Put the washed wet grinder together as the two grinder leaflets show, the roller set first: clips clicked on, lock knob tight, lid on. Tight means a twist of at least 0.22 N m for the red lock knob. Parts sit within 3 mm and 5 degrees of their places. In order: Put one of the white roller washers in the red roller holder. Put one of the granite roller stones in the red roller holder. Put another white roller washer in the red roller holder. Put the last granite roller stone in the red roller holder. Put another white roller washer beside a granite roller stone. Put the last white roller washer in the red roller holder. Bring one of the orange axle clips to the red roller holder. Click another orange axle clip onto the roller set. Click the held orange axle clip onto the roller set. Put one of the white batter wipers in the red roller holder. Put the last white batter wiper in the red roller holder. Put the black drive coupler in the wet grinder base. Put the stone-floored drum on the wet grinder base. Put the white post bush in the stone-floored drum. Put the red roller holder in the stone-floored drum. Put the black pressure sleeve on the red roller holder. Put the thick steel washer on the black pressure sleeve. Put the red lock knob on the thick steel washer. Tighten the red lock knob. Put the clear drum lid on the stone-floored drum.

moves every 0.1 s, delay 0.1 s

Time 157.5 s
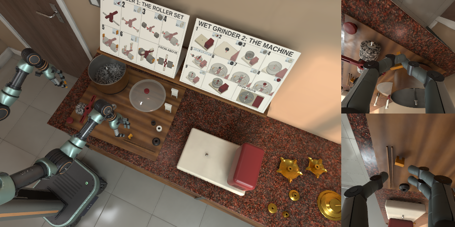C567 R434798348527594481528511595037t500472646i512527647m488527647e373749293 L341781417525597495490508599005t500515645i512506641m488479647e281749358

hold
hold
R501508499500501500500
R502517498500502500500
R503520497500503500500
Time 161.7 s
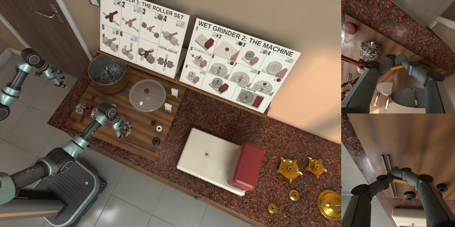C567 R435808348524595479541509591005t500486644i512495641m488521647e375747295 L341781417525597495490508599005t500515645i512507641m488480646e281749358

R487495508506528503500
R487495508506528503500
R487495509506528503500
R487495509505529502500
R488495509504528502500t500515494m500476491
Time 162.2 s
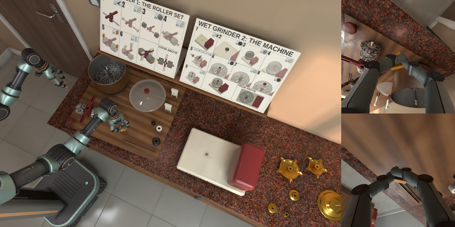C567 R427805353506598483584504554005t500486644i512495641m488521647e377744298 L341781417525597495490508599005t500515645i512507641m488480646e281749358

R487495510504529503500
R487495509503529503500
R488495509502528502500
R488495510502529502500
R488495509501528503500
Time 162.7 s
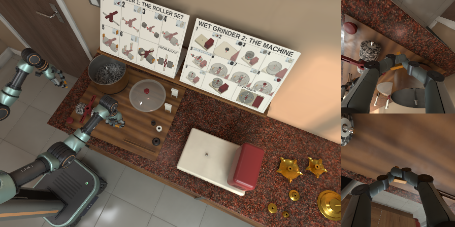C567 R420803359494599488600506503005t500486644i512495641m488521647e378742300 L341781417525597495490508599005t500515645i512507641m488480646e281749358

R487495509501529503500
R487495509501529503500
R487495509500529503500t500516493i500497498m500475490
R488495510499528504500
R488495510498528504500
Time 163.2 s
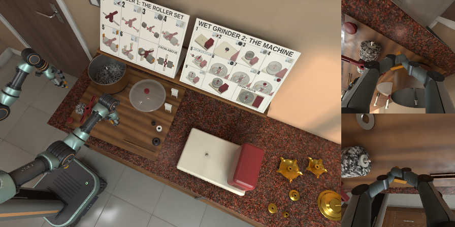C567 R413801365484599496587512451005t500486644i512495641m488521647e377742301 L341781417525597495490508599005t500515645i512507641m488480646e281749358

R487495509498529504500
R487495509498529505500
R488495509498528505500
R488495509497527506500
R488495509497527506500
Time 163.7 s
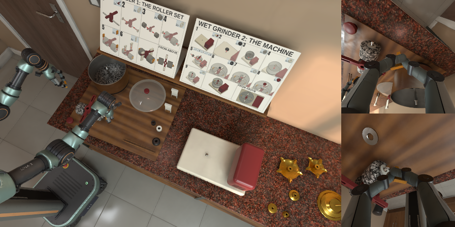C567 R406799371475597503548515413005t500486644i512495641m488521647e376741302 L341781417525597495490508599005t500515645i512507641m488480646e281749358

R490495508497525506500
R491496507497520505500
R493496505498515504500
R495497503499511503500
R497498501500506502500
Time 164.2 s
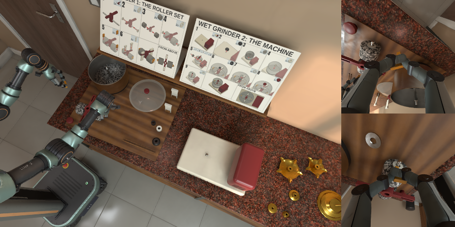C567 R401797375468594509507512401005t500486644i512494641m488521647e376741303 L341781417525597495490508599005t500515645i512507641m488480646e281749358

hold
hold
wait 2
R499499498
Rt500515494m500475489
R500499498
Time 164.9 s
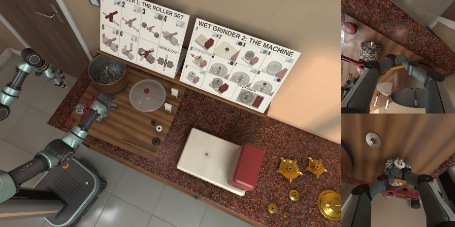C567 R400797376467594511502512401005t500486644i512494641m488521647e376741303 L341781417525597495490508599005t500515645i512507641m488480646e281749358

hold
hold
R499499499
R499500499499500500500
R499501500
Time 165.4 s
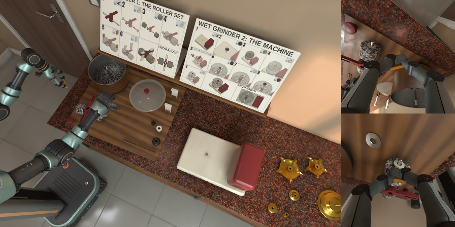C567 R401797376467594511502512401005t500485645i512494640m488520647e376741303 L341781417525597495490508599005t500515645i512507641m488480646e281749358

R499502500499499501500
R499502500
R499502500499499501500
R499502500499499501500
R499502500499499501500
